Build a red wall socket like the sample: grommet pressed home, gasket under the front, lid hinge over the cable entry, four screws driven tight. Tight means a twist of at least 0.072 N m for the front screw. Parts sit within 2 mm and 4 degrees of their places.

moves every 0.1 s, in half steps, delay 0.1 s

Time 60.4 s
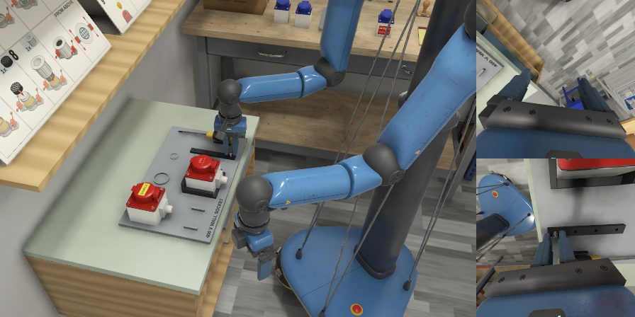C545 R493755512500600500401500512017e568696539 L507735398500600500546500411094e580686428

hold
hold
hold
R500496500
R500480500
R499462498500502500500
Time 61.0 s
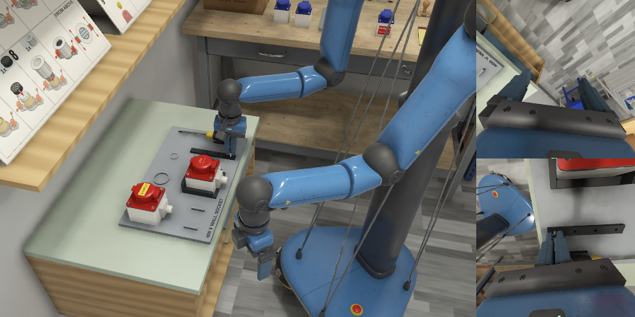C545 R493754512500600500401500512008e568696539 L507735398500600500546500411094e580686428

R495454486500514500500
R491452474500526500500
R488452467500530500500
R486454463500532500500
R482460459499532498500
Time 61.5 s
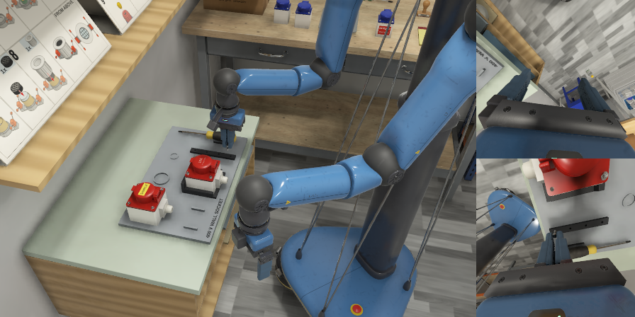C545 R491741506500600500405500531008e564696537 L507735398500600500546500411094e580686428

R480470453499530498500
R477484442500528500500
R477496438500524500500
R484500457500516500500
R493500480500508500500
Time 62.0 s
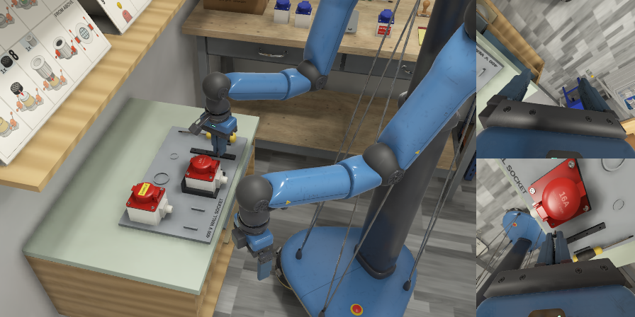C545 R485736492500600500416500554008e553694530 L507735398500600500546500411094e580686428

hold
R500500500498500501500
hold
hold
hold
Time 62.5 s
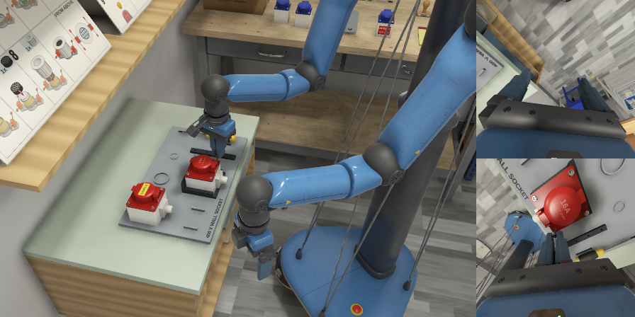C545 R484736490500600500417500556008e552694529 L507735398500600500546500411094e580686428

hold
hold
hold
R500502500
R500506500
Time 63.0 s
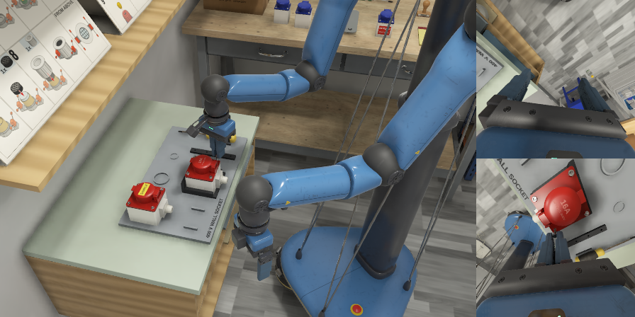C545 R484736490500600500417500556008e552694529 L507735398500600500546500411094e580686428

R500510497
R502510499
R500512500
R500512500
hold
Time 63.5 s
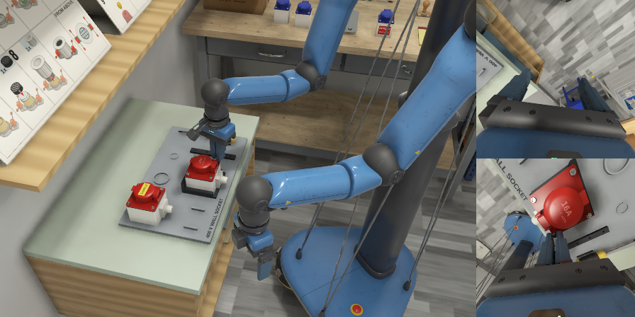C545 R484739490500600500417500556008e552694529 L507735398500600500546500411094e580686428

R501502502
hold
R500500500
hold
R500504500
R500508500
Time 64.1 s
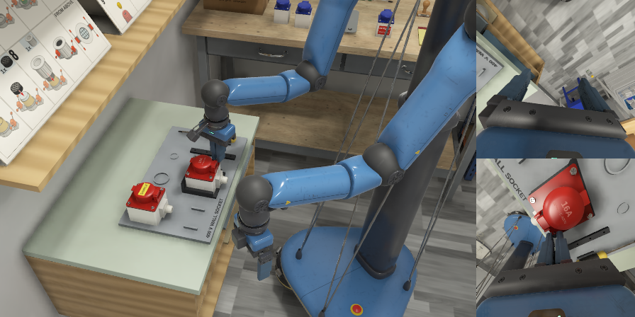C545 R484740490500600500417500556008e553694529 L507735398500600500546500411094e580686428

R500508500
R500506500500500500510
R500504500500500500509
hold
hold
